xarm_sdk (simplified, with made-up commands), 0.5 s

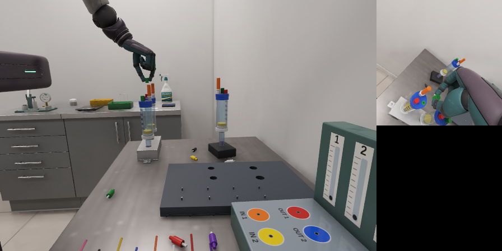R 292 438 277, 4 1 -100, 96 26 5, 1, tips 15 35 124, 16 58 125, 7 44 64, -10 43 57, -21 42 52. Base. Camera 594 -337 290, -19 95 -23, 98 19 -3
arm.set_servo_cartesian([292.0, 438.4, 276.5, 177.4, -0.1, 105.1])
arm.set_gripper_position(9)
arm.move_thumb(14.9, 35.2, 124.2)
arm.move_index(15.9, 57.9, 125.1)
arm.move_middle(6.8, 44.4, 64.2)
arm.move_ring(-10.0, 42.7, 57.2)
arm.move_little(-21.5, 41.6, 52.1)
base.move(0.0, 0.0, 0.0)

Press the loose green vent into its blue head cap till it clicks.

arm.set_servo_cartesian([292.5, 440.3, 236.8, 176.9, -2.4, 105.1])
arm.set_gripper_position(0)
arm.move_thumb(15.8, 42.0, 122.2)
arm.move_index(16.9, 51.6, 123.0)
arm.move_middle(6.7, 44.4, 64.2)
arm.move_ring(-10.1, 42.8, 57.1)
arm.move_little(-21.7, 41.7, 51.8)
